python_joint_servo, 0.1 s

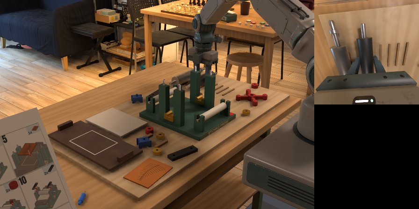R joints 20 59 -8 70 9 52 -120, 644 -266 35, 0 1 -100, -100 0 0, 40. Torso joints 542. Base. Camera -224 935 615, 62 -67 -42, -74 -67 -2
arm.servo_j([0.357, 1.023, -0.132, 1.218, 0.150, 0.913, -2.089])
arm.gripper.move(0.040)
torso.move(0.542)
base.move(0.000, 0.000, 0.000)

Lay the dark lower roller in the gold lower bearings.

arm.servo_j([0.358, 0.977, -0.131, 1.228, 0.145, 0.952, -2.087])
arm.gripper.move(0.030)
